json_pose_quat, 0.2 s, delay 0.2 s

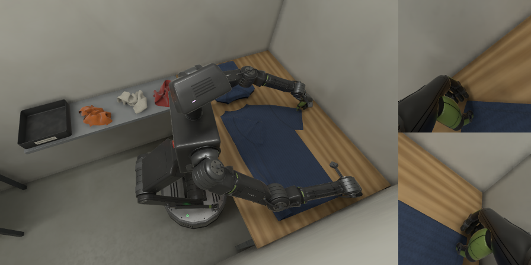R 701 -298 26, -1 0 -100, 100 9 -1, 28, tips 14 26 125, 21 68 125, 4 69 126, -12 69 122, -28 71 109. L 730 219 28, 0 0 -100, -98 -20 0, 28, tips 15 -25 124, 21 -68 125, 4 -68 125, -12 -69 122, -28 -71 110. Base. Camera -31 -481 1042, 8 53 -84, 99 -17 -1
{"right": {"position": [0.701, -0.298, 0.026], "rotation": [0.005, -0.673, -0.740, 0.004], "gripper": 0.028, "thumb": [0.014, 0.026, 0.125], "index": [0.021, 0.068, 0.125], "middle": [0.004, 0.069, 0.126], "ring": [-0.012, 0.069, 0.122], "little": [-0.028, 0.071, 0.109]}, "left": {"position": [0.730, 0.219, 0.028], "rotation": [0.002, -0.775, 0.632, -0.001], "gripper": 0.028, "thumb": [0.015, -0.025, 0.124], "index": [0.021, -0.068, 0.125], "middle": [0.004, -0.068, 0.125], "ring": [-0.012, -0.069, 0.122], "little": [-0.028, -0.071, 0.110]}, "base": [0.000, 0.000, 0.000]}

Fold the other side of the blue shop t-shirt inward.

{"right": {"position": [0.701, -0.297, 0.022], "rotation": [0.004, -0.673, -0.740, 0.003], "thumb": [0.015, 0.025, 0.125], "middle": [0.004, 0.068, 0.126]}, "left": {"position": [0.730, 0.220, 0.025], "rotation": [0.003, -0.775, 0.632, -0.001], "thumb": [0.015, -0.026, 0.124], "little": [-0.028, -0.072, 0.109]}}
